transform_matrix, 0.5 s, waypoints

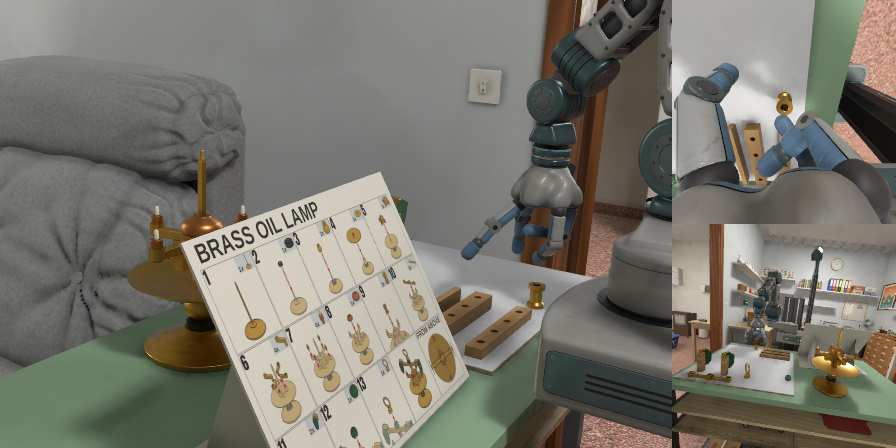R 300 -230 88, 0 0 -100, -71 70 0, 62, tips 0 -85 158, -23 0 99, 0 -4 147, -124 0 137. Base. Camera -136 1074 498, 52 -81 -26, -84 -55 4
matrix: -0.705 -0.709 0.000 0.300 -0.709 0.705 -0.004 -0.230 0.003 -0.003 -1.000 0.088; gripper: 0.062; thumb: 0.000 -0.085 0.158; index: -0.023 0.000 0.099; middle: 0.000 -0.004 0.147; ring: -0.124 0.000 0.137
base: 0.000 0.000 0.000

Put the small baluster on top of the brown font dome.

matrix: -0.706 -0.709 0.001 0.300 -0.709 0.706 -0.005 -0.230 0.002 -0.004 -1.000 0.088; gripper: 0.041; thumb: 0.000 -0.053 0.161; index: -0.018 0.000 0.113; middle: 0.000 0.005 0.150; ring: -0.110 0.000 0.149
